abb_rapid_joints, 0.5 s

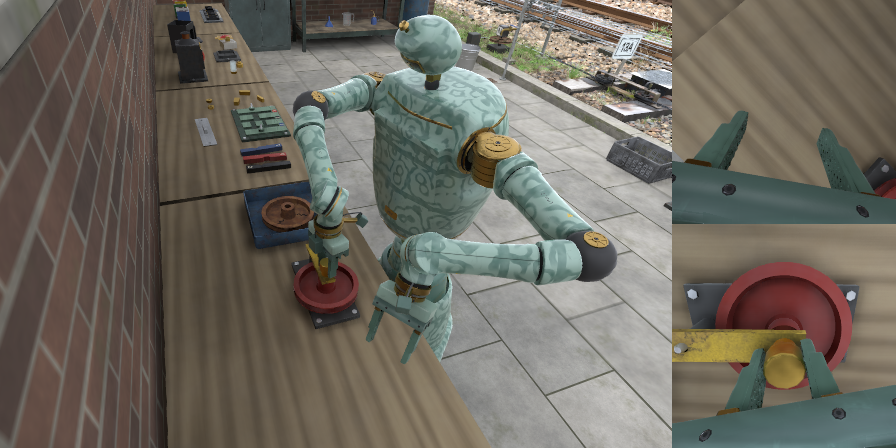R joints 109 -16 -116 65 -91 82 -130, 459 128 104, -1 0 -100, -2 100 0, 35. L joints 86 78 -84 120 -146 89 41, 482 405 133, 41 16 -90, 36 -93 0, 72. Torso joints 303. Base. Camera 855 754 842, -43 -65 -63, -85 53 4
T_ROB_R: MoveAbsJ [109.2,-16.2,-115.7,65.4,-90.6,82.0,-129.7], vmax, fine, tool0;
T_ROB_R: g_MoveTo 34.8;
T_ROB_L: MoveAbsJ [85.6,78.3,-83.9,119.9,-145.5,88.8,41.2], vmax, fine, tool0;
T_ROB_L: g_MoveTo 71.6;
Set_torso [303.5];
Set_base [0.0,0.0,0.0];

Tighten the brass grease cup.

T_ROB_R: MoveAbsJ [109.0,-16.1,-115.7,65.6,-91.2,82.0,-66.3], vmax, fine, tool0;
T_ROB_R: g_MoveTo 24.9;
T_ROB_L: MoveAbsJ [85.7,78.2,-83.9,120.0,-145.6,89.0,41.2], vmax, fine, tool0;
Set_base [0.1,-0.1,0.0];
